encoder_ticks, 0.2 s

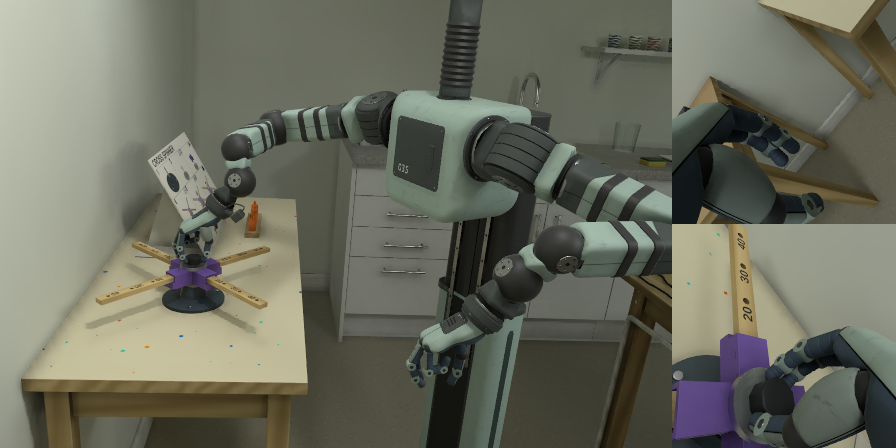R joints 63 63 106 114 70 48 -28, 480 -306 105, 1 1 -100, 93 -38 1, 27, tips 12 20 104, 21 57 105, 6 61 106, -9 35 49. L joints 121 117 49 139 54 14 -103, 302 321 116, -1 1 -100, -88 48 1, 34, tips 12 -16 104, 20 -63 106, 5 -63 105, -8 -34 56. Torso joints 795. Base. Camera 878 919 620, -50 -81 -31, -86 51 7
2770,2766,3254,3350,2839,2599,1727,27,12,20,104,21,57,105,6,61,106,-9,35,49,3420,3380,2604,3628,2662,2210,880,34,12,-16,104,20,-63,106,5,-63,105,-8,-34,56,795,0,0,2048

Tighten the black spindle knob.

2771,2768,3255,3348,2848,2598,1736,14,16,24,104,19,56,105,5,57,105,-9,35,48,3420,3380,2604,3629,2662,2211,880,35,12,-16,104,20,-63,106,5,-63,105,-8,-34,55,795,0,0,2048
